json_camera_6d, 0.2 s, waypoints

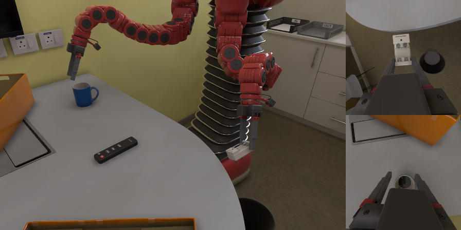R -451 -177 1137, -33 91 24, -51 -38 77, 66. L 255 103 881, -7 100 3, -35 -5 94, 43. Camera 1344, 0 -86 -52
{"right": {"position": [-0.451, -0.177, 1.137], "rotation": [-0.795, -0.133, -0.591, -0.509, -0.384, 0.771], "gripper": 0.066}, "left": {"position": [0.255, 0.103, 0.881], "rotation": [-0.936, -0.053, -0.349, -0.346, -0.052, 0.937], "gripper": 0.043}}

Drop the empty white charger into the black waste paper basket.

{"right": {"position": [-0.451, -0.177, 1.137], "rotation": [-0.795, -0.139, -0.591, -0.510, -0.376, 0.774], "gripper": 0.066}, "left": {"position": [0.301, 0.175, 0.960], "rotation": [-0.942, 0.008, -0.336, -0.336, -0.049, 0.941], "gripper": 0.033}}
